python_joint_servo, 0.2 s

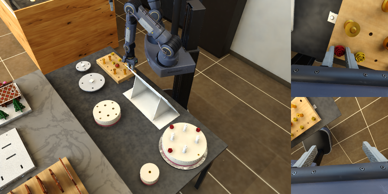R joints 23 5 1 93 -19 74 -18, 376 -424 392, 0 0 -100, 0 -100 0, 110. L joints -47 68 -15 117 -11 9 92, 304 -11 55, 0 0 -100, 66 -75 -1, 25. Torso joints 588. Base. Camera 499 1327 1235, -15 -65 -75, -97 23 0
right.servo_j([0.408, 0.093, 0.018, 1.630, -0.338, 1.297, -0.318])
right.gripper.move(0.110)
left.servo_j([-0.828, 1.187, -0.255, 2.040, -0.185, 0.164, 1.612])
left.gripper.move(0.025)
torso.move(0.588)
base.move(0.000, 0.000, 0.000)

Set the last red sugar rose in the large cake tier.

left.servo_j([-0.843, 1.119, -0.254, 2.059, -0.179, 0.213, 1.606])
left.gripper.move(0.016)
